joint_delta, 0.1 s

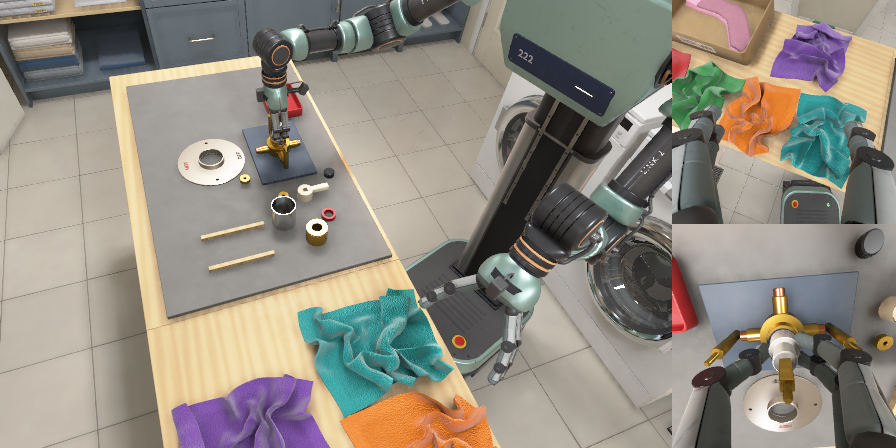R joints 11 42 86 43 -99 -73, 460 -482 93, -1 3 -100, 33 94 2, 23, tips 0 -22 145, 12 19 146, -12 17 146. L joints 24 0 113 0 -102 90, 603 238 269, 58 0 -82, 0 -100 0, 126, tips 0 75 145, 12 -74 147, -12 -74 147. Torso joints 782. Base. Camera 994 346 933, -43 -46 -78, -78 62 7

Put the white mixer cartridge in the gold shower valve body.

R496496494496508496485t500513495i500489496m500490496 L501498498498501499500 B500500500
